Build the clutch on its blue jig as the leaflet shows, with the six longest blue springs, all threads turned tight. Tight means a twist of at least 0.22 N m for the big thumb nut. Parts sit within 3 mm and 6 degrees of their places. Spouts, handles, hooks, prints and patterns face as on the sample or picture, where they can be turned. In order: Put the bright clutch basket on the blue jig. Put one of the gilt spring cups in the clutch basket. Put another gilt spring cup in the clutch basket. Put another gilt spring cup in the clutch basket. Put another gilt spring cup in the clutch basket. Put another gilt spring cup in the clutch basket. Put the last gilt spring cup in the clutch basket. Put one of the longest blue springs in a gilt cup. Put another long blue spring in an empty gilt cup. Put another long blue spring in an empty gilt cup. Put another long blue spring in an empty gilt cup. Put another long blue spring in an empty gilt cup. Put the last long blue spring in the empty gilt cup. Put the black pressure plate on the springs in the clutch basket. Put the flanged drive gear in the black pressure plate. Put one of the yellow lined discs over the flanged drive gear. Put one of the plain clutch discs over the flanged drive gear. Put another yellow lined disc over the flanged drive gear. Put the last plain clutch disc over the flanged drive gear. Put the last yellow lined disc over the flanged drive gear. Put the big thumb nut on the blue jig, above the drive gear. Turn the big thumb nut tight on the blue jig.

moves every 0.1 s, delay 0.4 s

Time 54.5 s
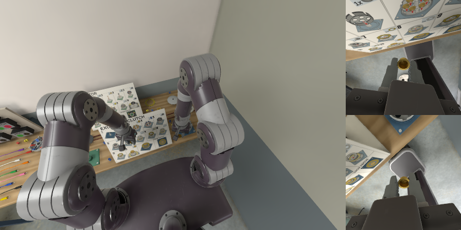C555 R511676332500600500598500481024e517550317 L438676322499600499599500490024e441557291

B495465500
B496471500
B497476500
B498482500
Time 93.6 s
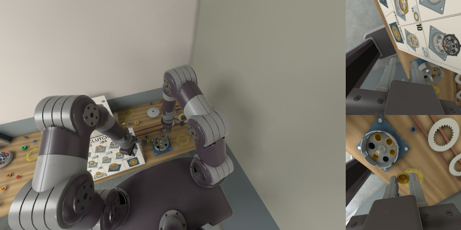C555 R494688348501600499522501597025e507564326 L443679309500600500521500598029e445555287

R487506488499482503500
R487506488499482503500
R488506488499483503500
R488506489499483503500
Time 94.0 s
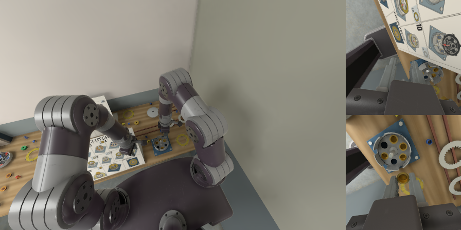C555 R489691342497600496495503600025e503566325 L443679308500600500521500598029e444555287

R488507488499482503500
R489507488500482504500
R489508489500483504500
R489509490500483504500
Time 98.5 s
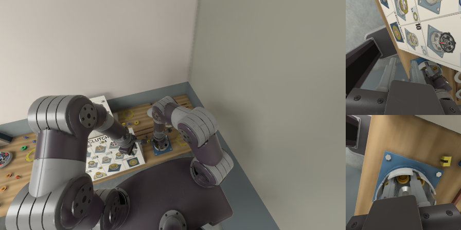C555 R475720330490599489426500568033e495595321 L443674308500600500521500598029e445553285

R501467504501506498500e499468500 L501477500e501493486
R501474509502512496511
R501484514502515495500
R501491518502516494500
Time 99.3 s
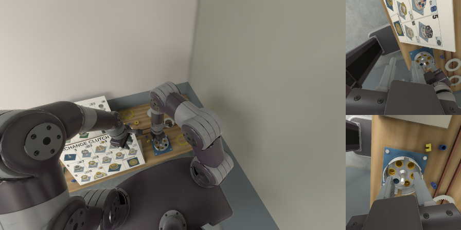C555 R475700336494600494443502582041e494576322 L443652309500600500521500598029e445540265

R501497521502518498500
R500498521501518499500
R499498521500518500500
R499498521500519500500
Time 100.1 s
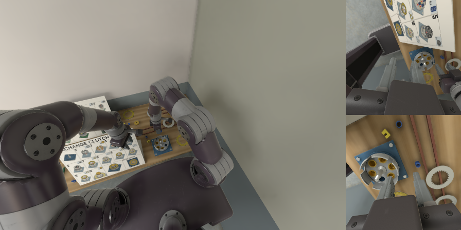C555 R475699354500600500491500600041e494577328 L443652308500600500521500598029e445540265

hold
hold
hold
B500499500
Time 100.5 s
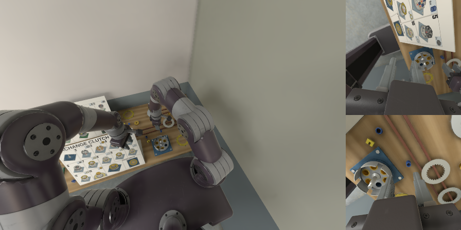C555 R475698361500600500511500599041e495580331 L443652308500600500521500598029e445540265

B503491498
B508477495
B513464493
R506501504499500501500 B515458492
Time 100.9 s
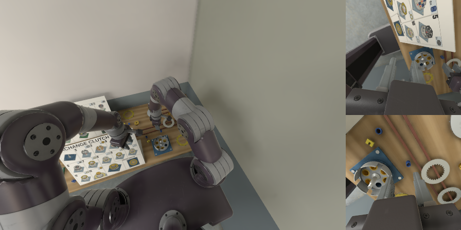C555 R475698361500600500511499599041e495580331 L443652308500600500521500598029e445540265

B514461493
B510471495
hold
hold
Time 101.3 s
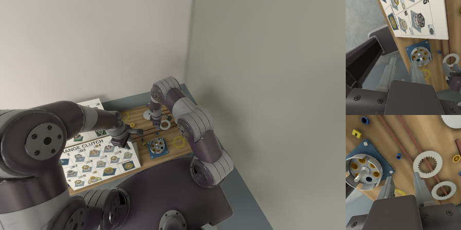C555 R477698362501600501511499599041e495580332 L445652309500600500521500598029e446540265

hold
hold
hold
R506501504
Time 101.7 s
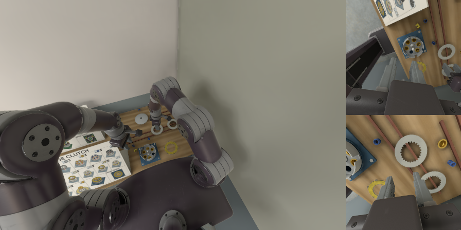C555 R473699359500600500511501599041e492579329 L442651307499600499521501598029e442539262

hold
hold
hold
hold
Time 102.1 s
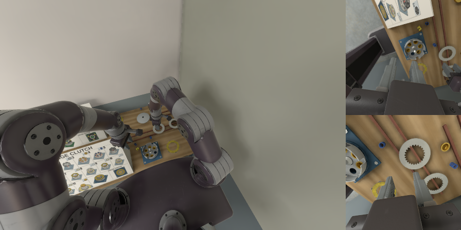C555 R475698361500600500511500599041e495580331 L444652309500600500521500598029e445540265

R500503508500507500500
R500507517500515500500
R500508519500518500500
R500507519500518500500
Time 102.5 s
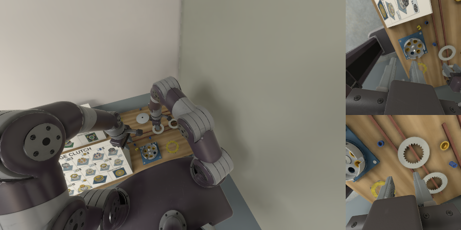C555 R475698361500600500511500599041e496580332 L444652308500600500521500598029e446540265

R500507517500517500500
R499507517501517500500
R499507518501517500500
R499508519500518500500
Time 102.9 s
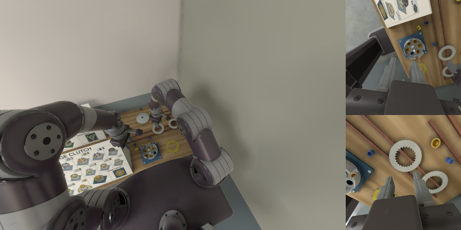C555 R475701368500600500532500595041e496584334 L443652308500600500521500598029e445540265

R499508520500518501500
R499507519501517501500
R500507518501517500500
R500507518501517500500
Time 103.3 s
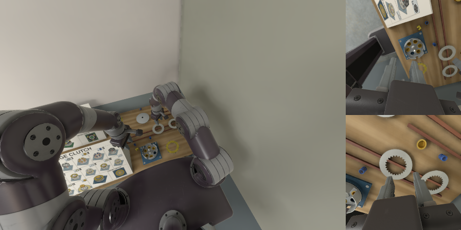C555 R474705376501600500556500583041e496591338 L443652308500600500521500598029e445540265

R499507518500517500500
R499507517500516500500
R500504510501510500500
hold
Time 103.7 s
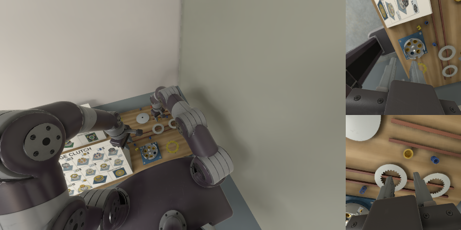C555 R474709386500600500578500562041e498602342 L443652308500600500521500598029e445540265

hold
hold
R498512501
R496524503
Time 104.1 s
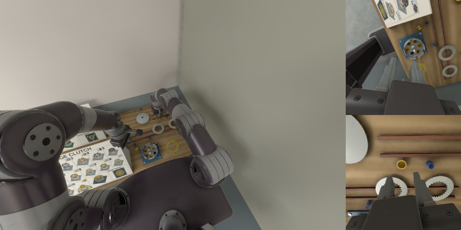C555 R474712391501600500587500549041e498608343 L443652308500600500521500598029e445540264

R497524502500499501500
R499520501501499501500
R500515499
R500511498
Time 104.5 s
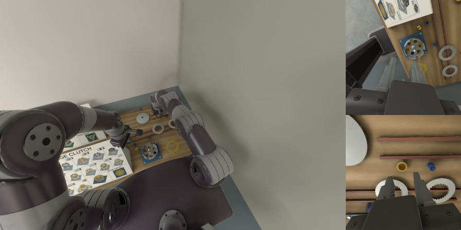C555 R473717392501600500587500549041e498615344 L443651308500600500521500598029e445540265

R500505499
hold
R501500499
R501500499500500500472
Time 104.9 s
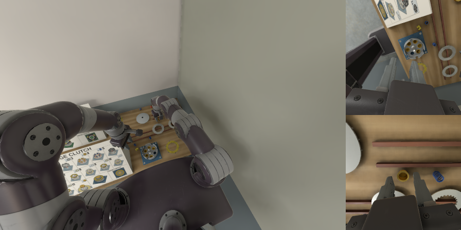C555 R473724392500600500587500550041e498622343 L443652308500600500521500598029e445540265

hold
hold
hold
hold
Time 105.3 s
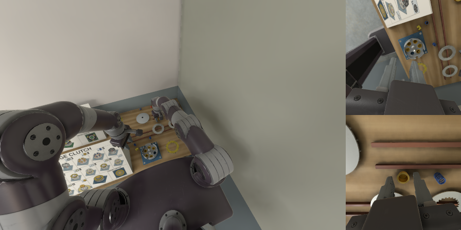C555 R473725392500600501587500550040e498624343 L443652308500600500521500598029e445540265

hold
R500490499 L495499487
R500481498500501500500 L489499474
R501476495500507500500 L485499463
R501476492500513500500 L482499458
R500479489500517500500 L484499462
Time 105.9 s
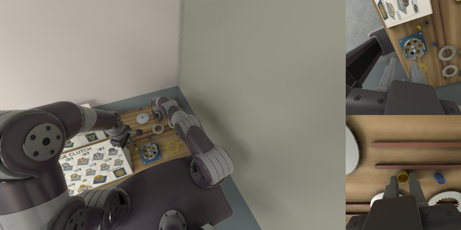C555 R473725392500600500587500550025e498622343 L443652308500600500521500598029e445539263

R499482485499518499500 L487500470
R499486482499518500500 L493500484
R500489481499518500500 L498499495
R500491479499518500500 L500499499
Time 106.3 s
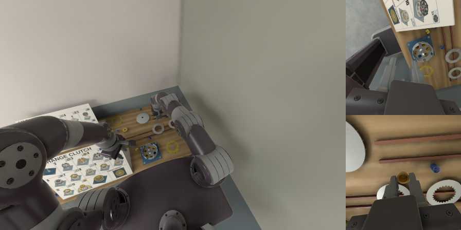C555 R473716391500600501591500541025e498612344 L437651294500600501521499598029e444537254

R500492478500518500500
R500493478500518500500
R499493477499518500500
R499494477499518500500
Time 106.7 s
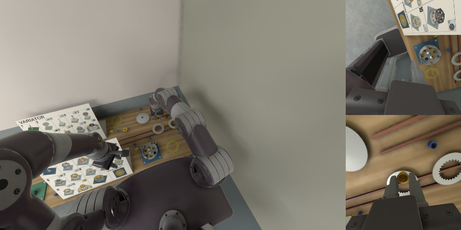C555 R472710384500600501599500514025e496601341 L433652287500600500521500598029e444537249

R499496478500518500500
R500496477500518500500
R499495477500518500500
R500496477499519500500
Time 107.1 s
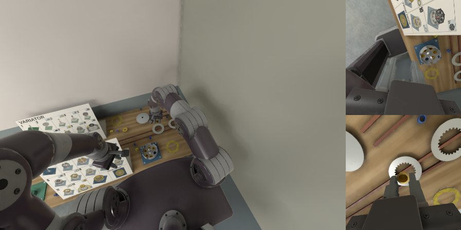C555 R471707374500600501599500486025e495593338 L433652287500600500521500598029e444537249

R500496477499518500500
R499496477500518500500
R499496477500518500500
R499496478500518500500
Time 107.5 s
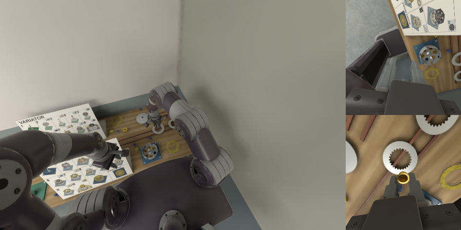C555 R471705364500600501591501459025e493587333 L433652287500600500521500598029e444537249

R500496478499518500500
R500496477499518500500
R499496477500518500500
R500496477500518500500
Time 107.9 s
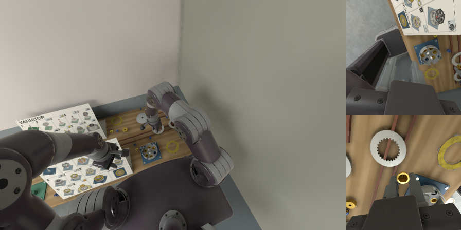C555 R470703353500600501574501432025e490582328 L433652287500600500521500598029e444537249

R500496477500518500500
R500496477500518500500
R499497478500518500500
R499498477499518500500
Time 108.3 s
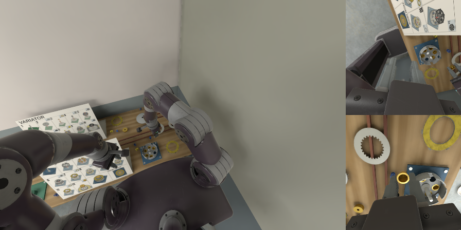C555 R469702345500600501555500416025e489580324 L433652287500600500521500598029e444537249

R500498477499518500500
R500499477500518500500
R499500477500518500500
R499503478500519500500
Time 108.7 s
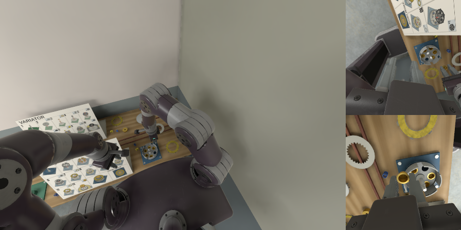C555 R469701334501600501526501403025e486576317 L433652287500600500521500598029e444537249

R499507481500518501500
R500516487500513501500
R501522494500507500500
R501516498500503500500
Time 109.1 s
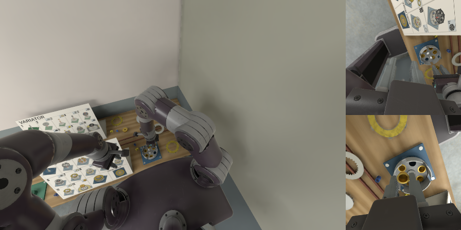C555 R468701324501600501498501400025e483575312 L433652287500600500521500598029e444537249

hold
hold
hold
hold
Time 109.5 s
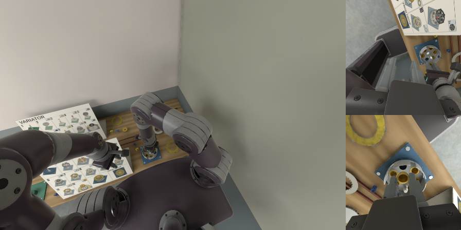C555 R468707320501600500482500402025e480581311 L433652287500600500521500598029e444537250

hold
R502500501
hold
hold
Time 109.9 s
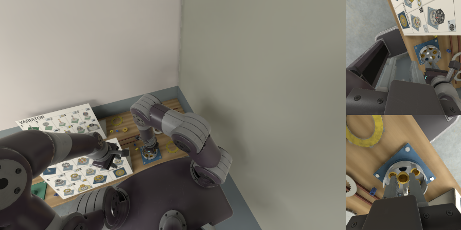C555 R468708319500600501481501402025e480582311 L433652287500600500521500598029e444537249

R501499499
hold
R500500499
R499507500
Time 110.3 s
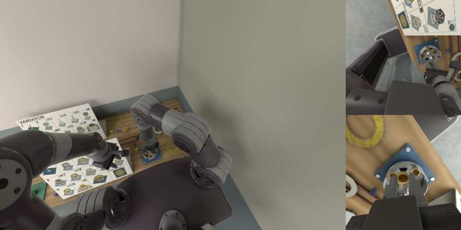C555 R468709320500600500481501402025e480582311 L433652287500600500521500598029e444537249

R498514500
R499515500
R500513499e501514500 Le500500501
R501511500e502512500
R501510500e502510500 Le500501500
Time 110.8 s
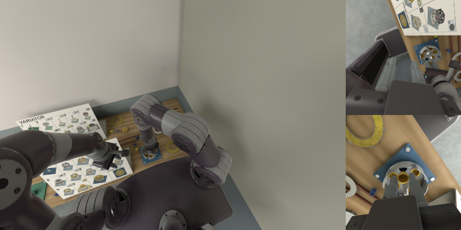C555 R468710320501600500481500402025e479583312 L433652287500600500521500598029e444537249

R501505499
hold
hold
hold
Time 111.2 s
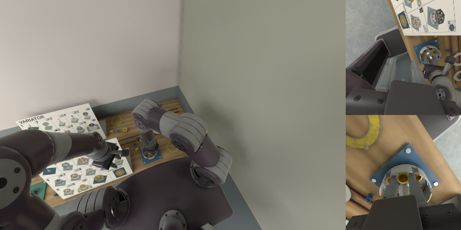C555 R468716320500600500481500402025e479589312 L433651287500600500521500598029e444536249

R501500500
R501502500
R501503499500501501500
R502503499e504504499 Le500500501
R502503500500500500500e504505498 Le500500502
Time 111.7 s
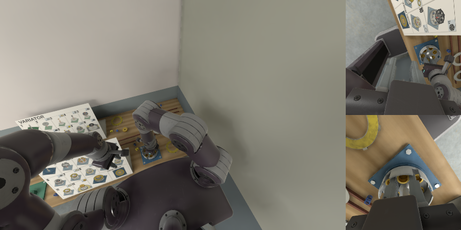C555 R468717319500600500481501402025e479590311 L433651287500600500521500598029e444536249

R501504500
R500504500
hold
R501500499
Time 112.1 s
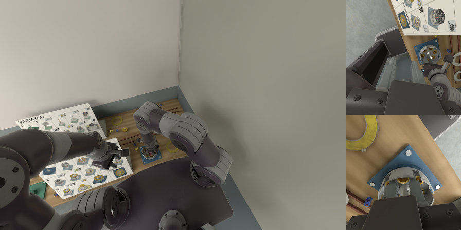C555 R468719319500600500480500402025e480592311 L433651287500600500521500598029e444536249

hold
hold
R501499500500500500510
R501500500500500500505
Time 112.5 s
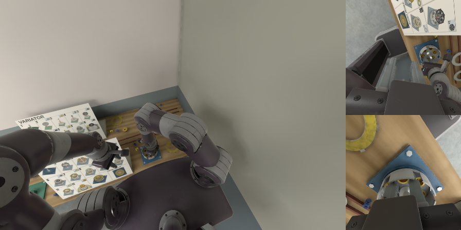C555 R468720320500600500481500402025e480593311 L433651287500600500521500598029e444536250

hold
hold
R500497499
R501489499
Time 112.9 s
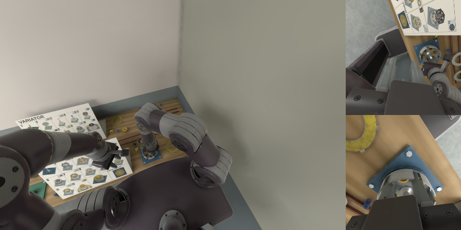C555 R468720320500600500481500402030e480594311 L433651287500600500521500598029e444536250

R501480499
R501472499
R502467503
R505466513
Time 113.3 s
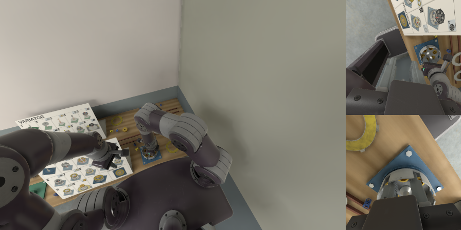C555 R468719319500600500481500402030e480593311 L433651287500600500521500598029e444536250

R508470525
R512484537
R514498546
R515505549
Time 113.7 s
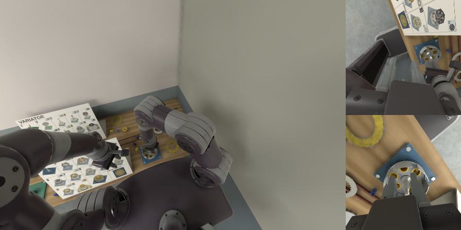C555 R468707321500600501481501402030e483583310 L433651287500600500521500598029e444536250

R515506550500499500500
R515507550
R515507550
R515507549
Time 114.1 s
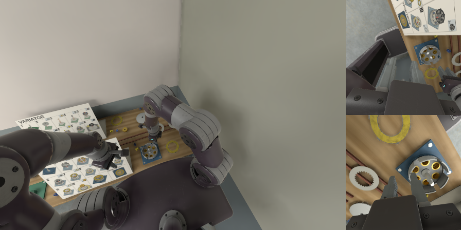C555 R474702340500600500481500402030e492579321 L433651287500600500521500598029e444536249

R515507549
R515507549
R514507549
R514507550
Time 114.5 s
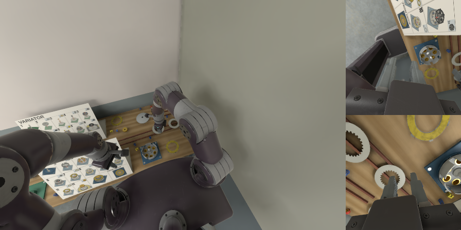C555 R479705359500600499481499402030e497584330 L433651287500600500521500598029e444536249

R514507548501499500500
R513506541
R510505531
R505502516
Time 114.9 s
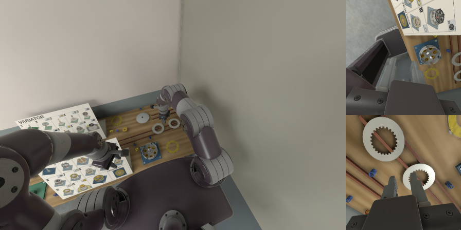C555 R486709384500600499481499402030e505598342 L433651287500600500521500598029e444536249

R502500504
hold
hold
hold
